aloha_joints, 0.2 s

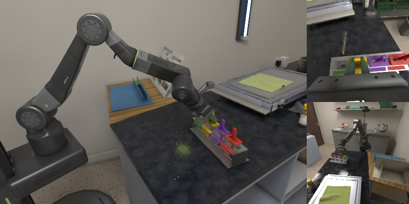R joints 38 52 64 25 27 144, 626 -468 911, 60 -23 -77, -35 -93 0, 15. Torso joints 427. Base. Camera 4 -862 1366, 55 70 -45, 76 -64 -8
[0.669, 0.907, 1.121, 0.438, 0.477, 2.510, 0.14, 0.427, 0.000, 0.000, 0.000]

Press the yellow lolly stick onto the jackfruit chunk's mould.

[0.669, 0.907, 1.122, 0.439, 0.476, 2.509, 0.29, 0.426, 0.000, 0.000, 0.000]
